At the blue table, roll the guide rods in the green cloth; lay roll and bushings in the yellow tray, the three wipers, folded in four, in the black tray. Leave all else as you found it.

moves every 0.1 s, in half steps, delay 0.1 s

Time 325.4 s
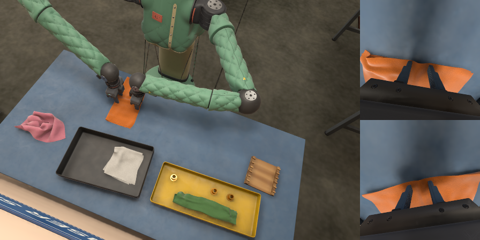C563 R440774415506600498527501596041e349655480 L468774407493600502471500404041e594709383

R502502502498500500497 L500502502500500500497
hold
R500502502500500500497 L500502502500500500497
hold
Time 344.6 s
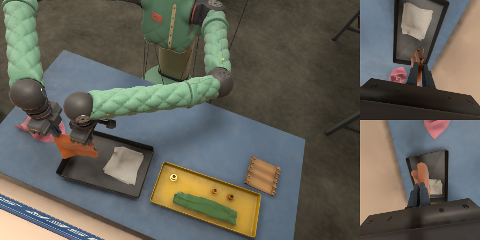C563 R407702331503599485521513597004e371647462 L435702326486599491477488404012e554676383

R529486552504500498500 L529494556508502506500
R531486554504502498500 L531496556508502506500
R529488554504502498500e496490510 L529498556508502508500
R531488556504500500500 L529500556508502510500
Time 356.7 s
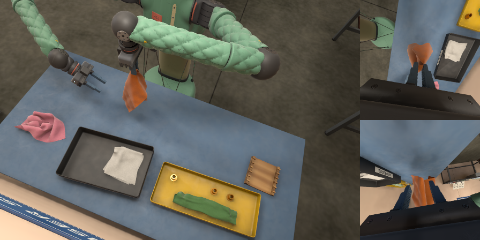C563 R427739409579556475527504596046e316695529 L471685393505600500472501404011e592657392

hold
hold
hold
hold
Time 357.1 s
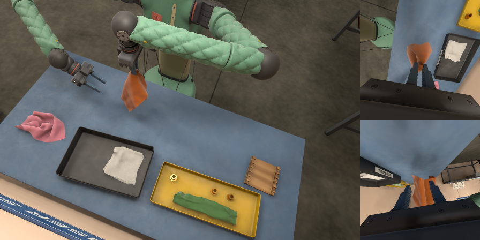C563 R427739409579556475527504596046e316695529 L471685393505600500472501404011e592657392

hold
hold
hold
hold
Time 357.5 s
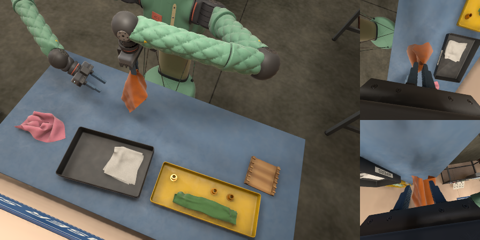C563 R427739409579556475527504596046e316695529 L471685393505600500472501404011e592657392

hold
hold
hold
hold
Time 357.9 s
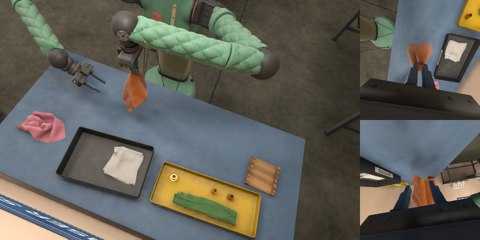C563 R427739409579556475527504596046e316695529 L471685393505600500472501404011e592657392

hold
hold
hold
hold
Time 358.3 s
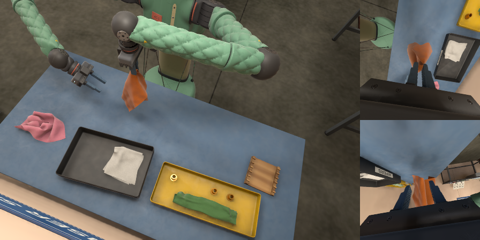C563 R427739409579556475527504596046e316695529 L471685393505600500472501404011e592657392

hold
hold
hold
hold
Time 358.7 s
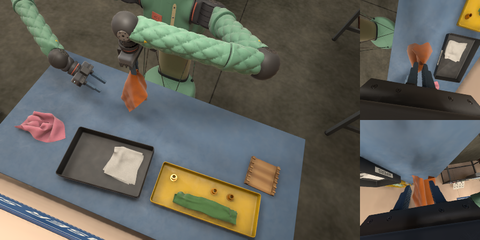C563 R427739409579556475527504596046e316695529 L471685393505600500472501404011e592657392

hold
hold
hold
hold
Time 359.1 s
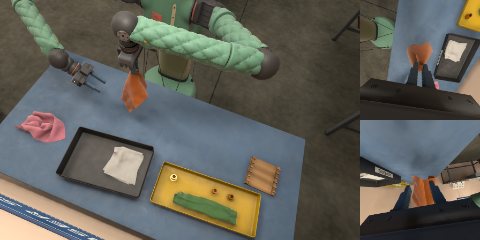C563 R427739409579556475527504596046e316695529 L471685393505600500472501404011e592657392

L502494502
L502490502
L502486504
L500480504
L498472504e490474508
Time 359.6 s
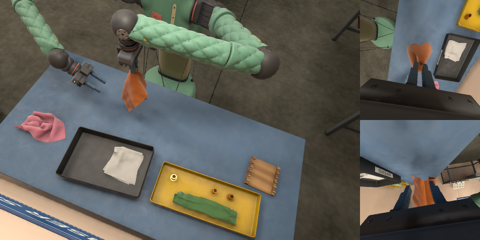C563 R427739409579556475527504596046e316695529 L471683393505600499472501404011e592656392

L496466504e492456516
L496460506e490462514
L496458504500500502500e484480506
L494460502e480488502
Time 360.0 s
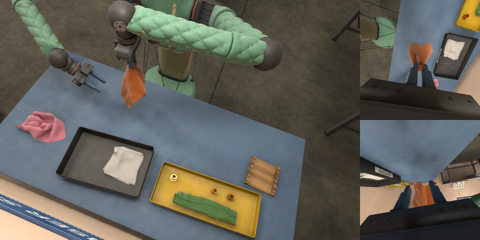C563 R427739410579556475527504596046e316695529 L470676394504600499472501404011e591648396

L496460504e480484504
L496456504e482470512
L496456506e486458520
L496458506e484466516
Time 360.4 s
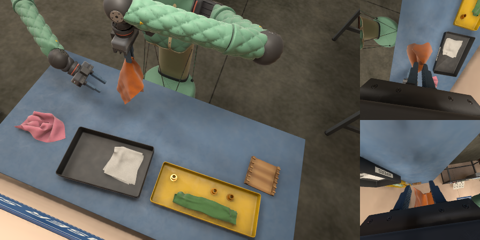C563 R427739409579556475527504596046e316695529 L468668394504600500472501404011e589643398

L496462506e480480508
L498468502
L498472502
L500476502
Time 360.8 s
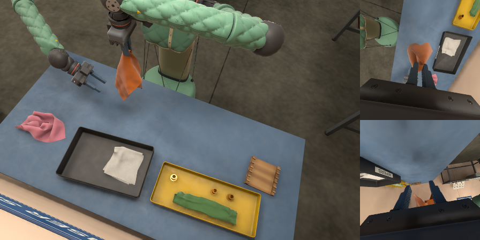C563 R427739409579556475527504596046e316695529 L466661395504600500472501404011e587636402

L500482504
L502486504
L502490502
hold
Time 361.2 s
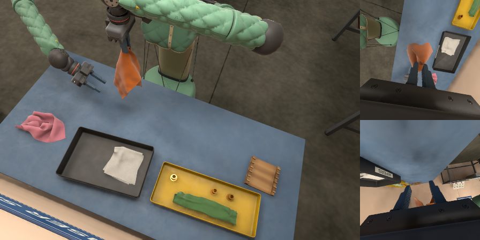C563 R427739409579556475527504596046e316695529 L466658395504600500472501404011e586635402

hold
hold
hold
hold
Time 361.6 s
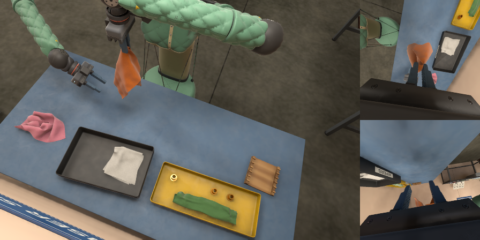C563 R427739409579556475527504596046e316695529 L466658395504600500472501404011e586635402

hold
hold
hold
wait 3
L504496502500504500500
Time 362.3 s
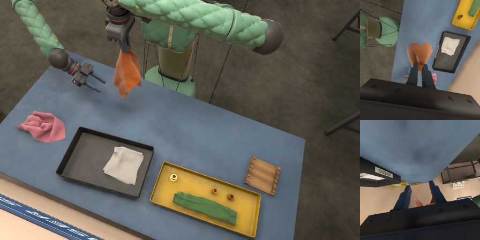C563 R427739409579556475527504596046e316695529 L466657395504600500472501404011e586635402

R504496500 L504496502500508500500e490504496
R504494498500498498500 L502498502500516500500e492492504
R506492498500496498500 L502498502500522500500e494484510
R508490500500494498500 L504498502500526500500
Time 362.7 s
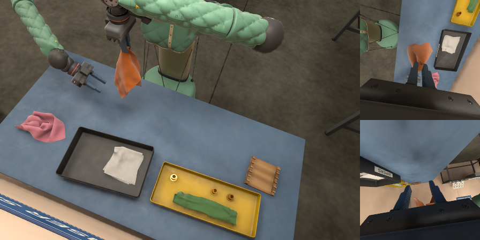C563 R427739409580555476526503596046e316695529 L466658395504600499464501407011e586633403

R508490498500494498500 L504496502500530502500e492508492
R508490498502494496500 L504498500500532500500
R510490498502494496500 L504496502500534500500
R510490498500494498500 L502498502500534500500
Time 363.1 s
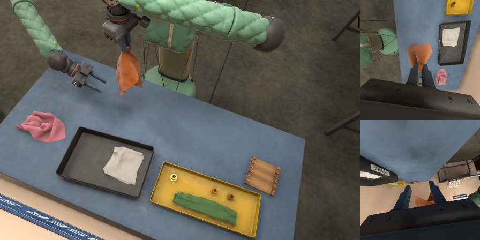C563 R428737409582553480522502598046e317696527 L466657395504600499443501418011e586633403

R510488498500494498500 L502498502500532500500e492500498
R510488498500494498500 L504498502500532500500e498486510
R512486500500496498500 L504494504498532502500
R512486500500496496500 L504496502498534502500e492512492
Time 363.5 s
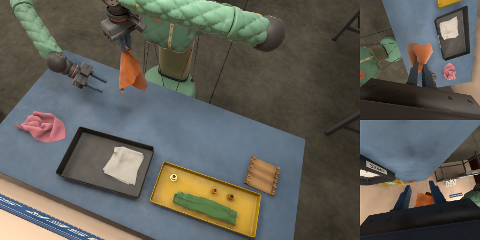C563 R430736408584552484518502598046e317697524 L466658395503600498425501434011e587632404

R512486498500494496500 L504498500500534500500
R512490496502494498500 L504498500500532500500
R512488496502494498500 L502498502500532500500
R512486498500494498500 L502498502500532500500e490514488
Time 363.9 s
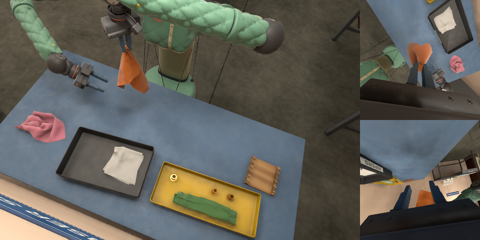C563 R432733407586550488514500599046e318697521 L466657395502600496411500454011e587634403

R512486500500494498500 L504496502500532500500e494498498
R514486502500494496500 L504496504500534500500e498488506
R514486500500494496500 L504496504500534500500
R512486498500492498500 L504498502500532500500e492512492
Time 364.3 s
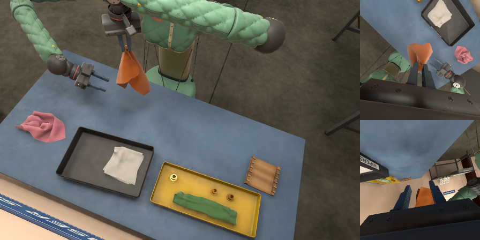C563 R434731407587548492510500600046e319697519 L466657395502600496403501477011e587634403

R514484498500492498500 L504498498500532500500
R516484498500492498500 L504498500500532502500
R516484500500492498500 L502498502500532502500
R516484500500492496500 L502496502500532500500e488518488
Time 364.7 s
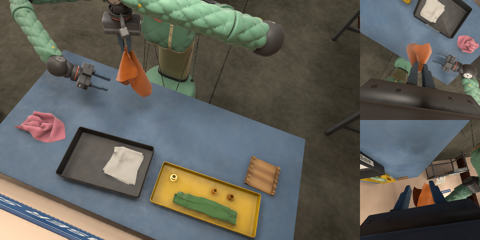C563 R436728406588547497504500600046e320697515 L466658395500600496400500501011e587636402

R516482500500492496500 L502496504500534500500
R516482500500492498500 L502498504500532500500e490516488
R518482500500492498500 L504498502500532500500e496502496
R520482500500492498500 L506496500500532500500e500490506
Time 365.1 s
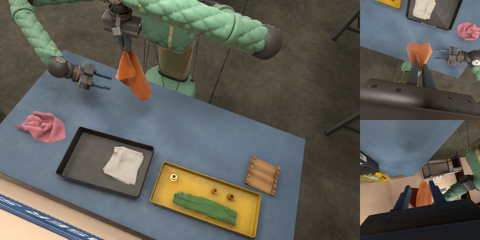C563 R439725406589545502498499600046e321698511 L465658395500600496403501526011e587638400

R520482500500492498500 L504496502500532500500
R520480500500492496500 L504498502500534500500e492512492
R520480500500490496500 L502498502500534500500
R518482500500492498500 L502498502500530500500
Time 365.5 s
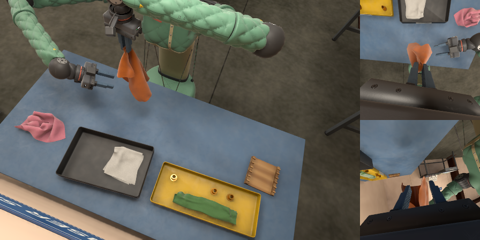C563 R443722406590543508492499600046e323697507 L466657395499600496413501549011e588637401

R518482500500492498500 L504498502500528500500
R516484500500494498500 L504496502500524500500
R516486500500494498500 L504496502500522502500e492514490
R514488502 L502498502500518500500
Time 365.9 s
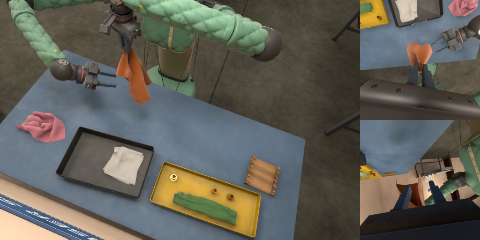C563 R446719406590541513486499599046e324697503 L466657395498600497424501565011e587640399

R510490502500498500500 L504498502500514500500
R506492502500498500500 L502498502500508500500
R506494500 L504496500500504500500
hold
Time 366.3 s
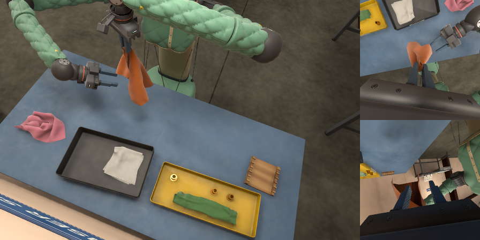C563 R448717406590541515484499599046e325697501 L466658395498600497430501572011e587641399

hold
hold
hold
hold
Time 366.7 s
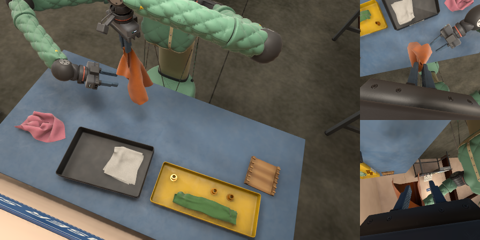C563 R448717406590541515484499599046e325697501 L466657395498600497431501572011e587641399

L502498502
hold
hold
hold
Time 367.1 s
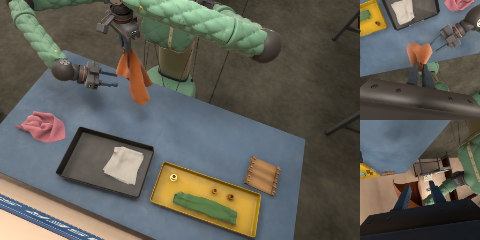C563 R448717406590541515484499599046e325697501 L466657395498600497431501572011e587641399

hold
hold
R504498502 L506498502
hold
hold
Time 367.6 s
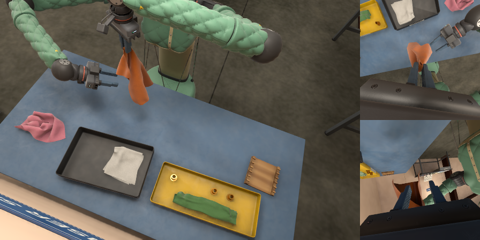C563 R448717406590541515484499599046e325697501 L466658395498600497431501572011e587641399

hold
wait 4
R508500502
R516502502
R528506506
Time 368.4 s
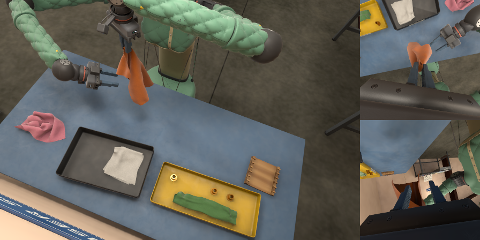C563 R449718406590541515484499599046e325697500 L466658395498600497431501572011e587641399

R538510508498498500500
R544512509
R542512509
R538512508
